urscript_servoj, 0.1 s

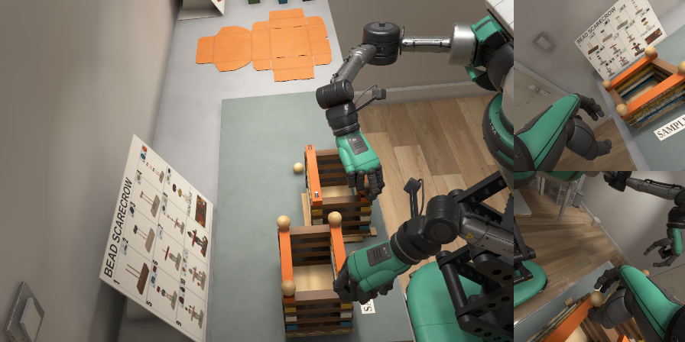R joints 99 17 -81 84 117 -74 -47, 438 94 1010, -1 -1 -100, -39 92 0, 36, tips 15 21 125, 23 73 125, 6 73 126, -10 40 66, -21 39 59. L joints 140 89 -115 111 83 -71 24, 491 397 1050, 0 -1 -100, -100 0 0, 44, tips 15 -17 125, 24 -76 125, 6 -77 125, -10 -40 66, -22 -39 59. Torso joints 225. Base. Camera 624 978 1886, 4 -74 -67, -100 3 -10
servoj([1.7310, 0.3050, -1.4054, 1.4698, 2.0377, -1.2977, -0.8267]) # right
rq_move(159) # right
set_thumb([0.015, 0.021, 0.125]) # right
set_index([0.023, 0.073, 0.125]) # right
set_middle([0.006, 0.073, 0.126]) # right
set_ring([-0.010, 0.040, 0.066]) # right
set_little([-0.021, 0.039, 0.059]) # right
servoj([2.4489, 1.5508, -2.0077, 1.9429, 1.4521, -1.2387, 0.4128]) # left
rq_move(138) # left
set_thumb([0.015, -0.017, 0.125]) # left
set_index([0.024, -0.076, 0.125]) # left
set_middle([0.006, -0.077, 0.125]) # left
set_ring([-0.010, -0.040, 0.066]) # left
set_little([-0.022, -0.039, 0.059]) # left
set_torso([0.225])
set_base([0.000, 0.000, 0.0000])

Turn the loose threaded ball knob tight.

servoj([1.7207, 0.1016, -1.3765, 1.1623, 2.1347, -1.6386, -1.3456]) # right
rq_move(158) # right
set_thumb([0.015, 0.022, 0.125]) # right
servoj([2.4481, 1.5526, -2.0085, 1.9435, 1.4521, -1.2376, 0.4119]) # left
set_thumb([0.015, -0.016, 0.124]) # left
set_ring([-0.010, -0.040, 0.065]) # left
set_little([-0.021, -0.039, 0.059]) # left
